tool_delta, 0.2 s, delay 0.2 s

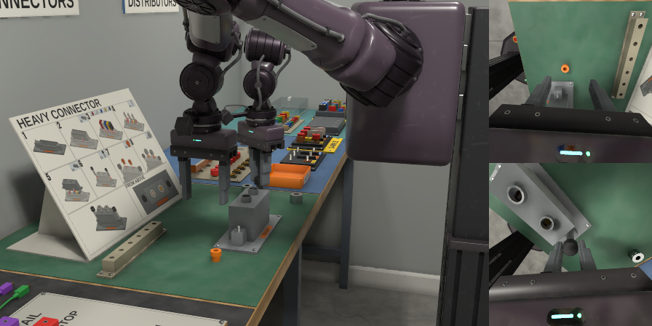R 33 366 1225, 0 100 0, -57 0 82, 24. L -72 333 1007, 0 100 0, -93 0 38, 63. Base. Camera 464, 0 26 97, 100 0 0

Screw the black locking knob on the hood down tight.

R500500500500500556515 L500500500
